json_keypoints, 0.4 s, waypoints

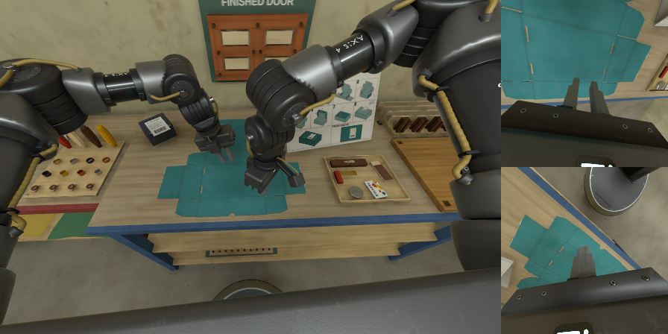R 388 -68 179, -2 0 -100, -77 64 2, 0. L 543 32 146, -2 -28 -96, -11 -96 28, 20. Base. Camera 125 -7 619, 62 -6 -78, -9 -100 0
{"right": {"points": [390.7, -68.2, 299.1, 395.7, -74.9, 179.0, 380.4, -62.0, 179.3]}, "left": {"points": [545.4, 65.0, 261.3, 541.0, 12.5, 151.6, 545.3, 51.2, 140.4]}, "base": [0.0, 0.0, 0.000]}

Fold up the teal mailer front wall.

{"right": {"points": [385.6, -30.9, 257.4, 391.8, -35.8, 137.2, 373.9, -26.0, 137.6]}, "left": {"points": [564.2, 64.7, 218.5, 573.2, 7.5, 111.5, 551.1, 39.5, 100.2]}}
